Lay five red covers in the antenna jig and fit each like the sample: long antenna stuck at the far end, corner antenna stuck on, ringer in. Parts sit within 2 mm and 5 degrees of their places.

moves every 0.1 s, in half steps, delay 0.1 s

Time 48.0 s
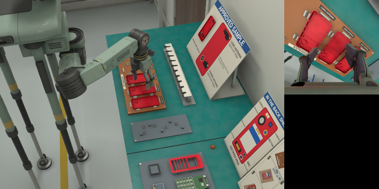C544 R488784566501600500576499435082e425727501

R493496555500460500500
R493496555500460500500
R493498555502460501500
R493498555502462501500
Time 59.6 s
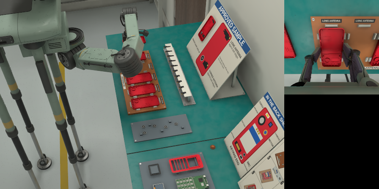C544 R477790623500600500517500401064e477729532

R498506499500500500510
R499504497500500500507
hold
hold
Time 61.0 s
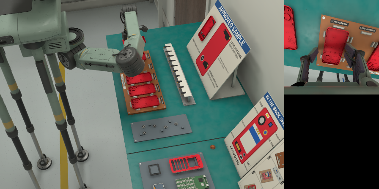C544 R477788624500600500536500407079e480730534

R500496519500460500500
R500496517500462500500
R500498519500460500500
R500498519500462500500
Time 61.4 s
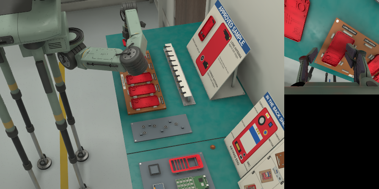C544 R477787629500600500564500423082e483733539

R500498519500462500500e518518521
R498498516500460500500
R500498517500460500500
R500498519500460500500
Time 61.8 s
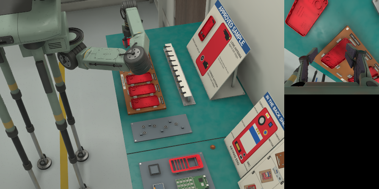C544 R477786632500600500584500445082e487736543

R500498519500462500500
R500500519500462500500
R500500519500460500500
R498500516500460500500
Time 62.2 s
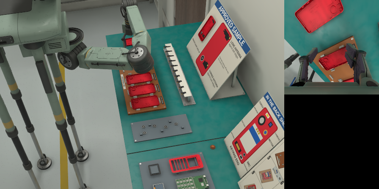C544 R477786636500600500596500471082e490738548

R500498517500460500500
R500498519500462500500e507494517
R500500519501462498500e501478515
R500500517501460498500e502484513
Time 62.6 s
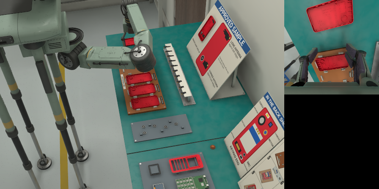C544 R477786640500600500600500497082e492739552

R500500517500460500500
R500500519500462500500
R500500519500462500500
R498498518500460500500
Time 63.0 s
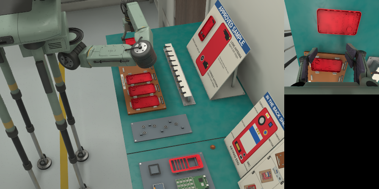C544 R477786644500600500596500529082e493738556

R500500519500460500500
R500500519500462500500
R498500516500462500500e501486515
R498500516500462500500e499476510
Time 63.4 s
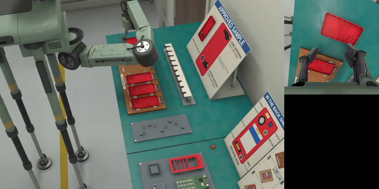C544 R477786648500600500583500556082e495740561

R500500517500460500500e501486515
R500502519500460500500
R500502519500460500500
R500502517500462500500
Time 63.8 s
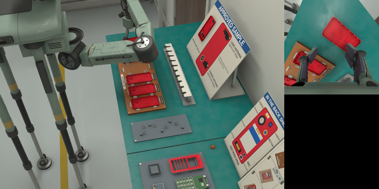C544 R476786652500600500563500577082e495738564

R500500517500462500500
R500502519500460500500
R500502519500462500500
R500502519500462500500e502492513
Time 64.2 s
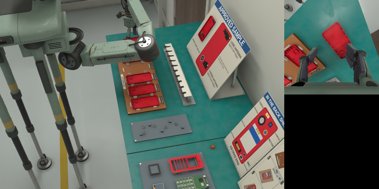C544 R476786656500600500539500592082e497740569

R500502517500462500500e498478512
R498502516500460500500e500486513
R498504516500460500500
R500506519502460501500
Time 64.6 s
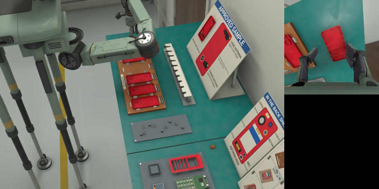C544 R476786659500600500511500599082e497738572

R500506517502462501500
R500508513500464500500
R499512508501476498500
R501514504501490498500
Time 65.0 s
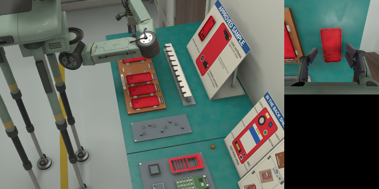C544 R476788663499600500482500598082e498740576

R500510500500496500500
hold
hold
hold
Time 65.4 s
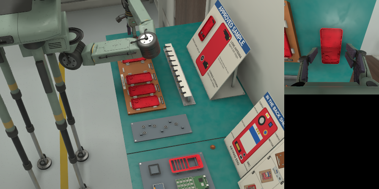C544 R476790663500600500477500597082e498742576

hold
R501508498500504500500
R499516497500506500500
R499518497
R501514498
R500510500
